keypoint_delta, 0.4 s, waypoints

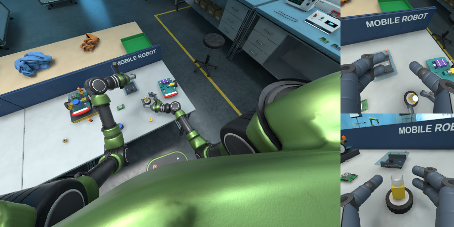R -171 702 463, -70 14 70, 70 0 71, 49, tips 0 -34 146, 12 33 147, -12 33 147. L -264 524 504, -6 58 81, 100 0 7, 40, tips 0 29 145, 12 -28 147, -12 -28 146. Base. Camera 1633, 0 90 43, 100 0 0

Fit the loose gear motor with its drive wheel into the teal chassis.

R500522500511499513489500490t500509500i500492500m500492500 L500500500495500500504500500t500500500i500500500m500500500 B500501500
